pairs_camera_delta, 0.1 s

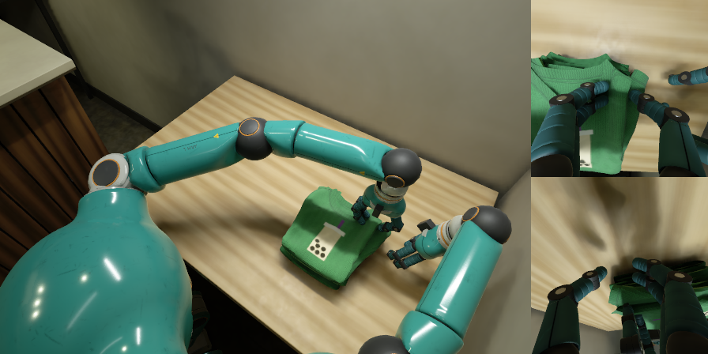R 330 176 773, -24 39 89, -78 47 -41, 35, tips 0 -26 146, 12 26 147, -12 26 146. L 264 111 785, 7 54 84, 80 47 -38, 28, tips 0 22 145, 12 -22 146, -12 -23 146. Base. Camera 1578, -2 -62 -78

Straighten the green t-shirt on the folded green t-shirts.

R: thumb thumb_x=+0 thumb_y=+0 thumb_z=+0 index index_x=+0 index_y=+1 index_z=+0 middle middle_x=+0 middle_y=+0 middle_z=+0 | L: grip=-4 thumb thumb_x=+0 thumb_y=-3 thumb_z=+0 index index_x=+0 index_y=+2 index_z=+0 middle middle_x=+0 middle_y=+2 middle_z=+0
